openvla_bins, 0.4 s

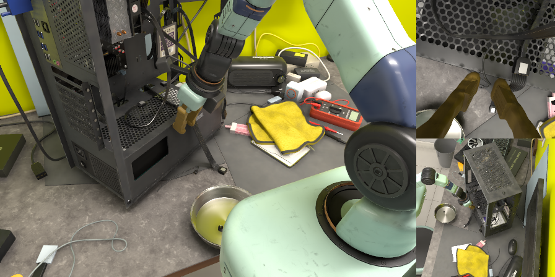R -50 -35 667, -34 55 76, 56 -53 63, 17. Camera 564, 3 -76 -65

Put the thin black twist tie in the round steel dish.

128 128 128 128 127 127 0
